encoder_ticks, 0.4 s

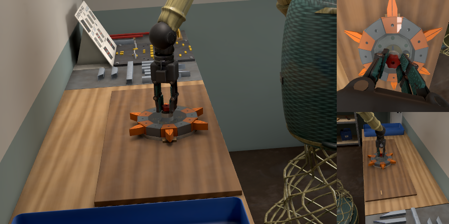R joints 152 -12 33 112 -11 -38 144, 587 122 100, 1 1 -100, -98 20 -1, 31. Torso joints 555. Camera 440 1735 704, 8 -93 -36, -100 -6 -6
3772,1917,2426,3321,1927,1618,3692,31,555

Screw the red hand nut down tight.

3772,1917,2426,3321,1927,1618,3692,43,555
